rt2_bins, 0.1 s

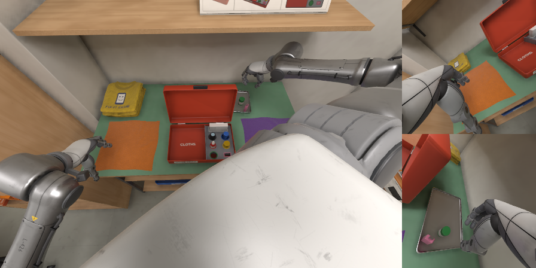R 421 -648 151, 4 -19 -98, 97 26 -2, 38, tips 14 24 135, 25 78 135, 7 78 136, -11 44 71. L 478 98 191, 0 0 -100, -81 59 0, 104, tips 9 10 133, 25 -112 135, 6 -113 135, -11 -113 131. Base. Head -40 60. Camera 105 -46 712, 39 -32 -86, -64 -77 0

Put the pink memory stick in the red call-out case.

0 121 135 119 127 127 142 161 128 128 128 128 128 128 128 128 128 128 128 128 128 128 128 128 128 128 0 128 128 128 128 128 128 128 128 128 128 128 128 128 128 128 128 128
